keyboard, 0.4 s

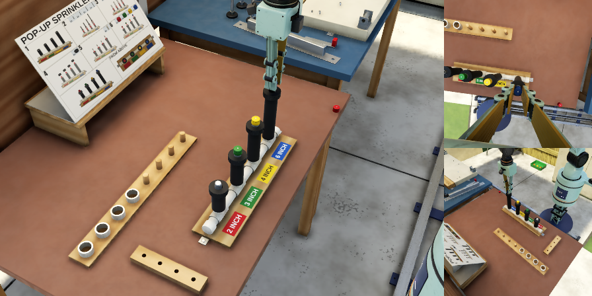R 147 840 1157, 0 100 0, 47 1 88, 21. Camera 1109, 0 69 72, 100 0 0

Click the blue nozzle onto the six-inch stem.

> s2 x9
